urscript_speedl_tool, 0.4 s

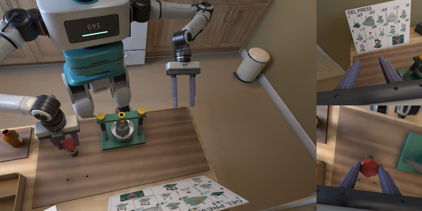R -271 749 315, -1 100 0, 95 1 31, 52. L 178 605 450, 11 62 -77, -99 0 -14, 59. Base. Camera 860, 10 81 58, 99 -12 0

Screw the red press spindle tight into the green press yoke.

speedl(in_tool([-0.026, 0.109, -0.196, -0.01, -0.01, -0.40]), a=5) # right
rq_move(164) # right
speedl(in_tool([0.000, 0.000, 0.000, 0.00, 0.00, 0.00]), a=5) # left
rq_move(138) # left
set_base([0.000, 0.000, 0.000])
